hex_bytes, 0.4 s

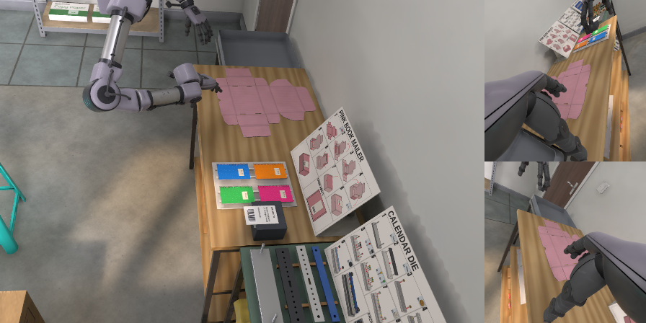R -17 1047 1287, 8 99 12, 53 -14 84, 96, tips 15 -12 123, 26 105 124, 5 106 125, -16 106 122, -40 102 103. L -73 1046 1704, 11 99 -10, -73 14 66, 96, tips 15 12 123, 26 -105 124, 5 -106 125, -16 -106 122, -40 -102 103. Base. Camera 2039, 10 73 67, 99 -14 0

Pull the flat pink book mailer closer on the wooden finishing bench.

7FF7BD9D38008008000008008008008008008008008008008008008008008008008008469D3800800800000800800800800800800800800800800800800800800800800800800
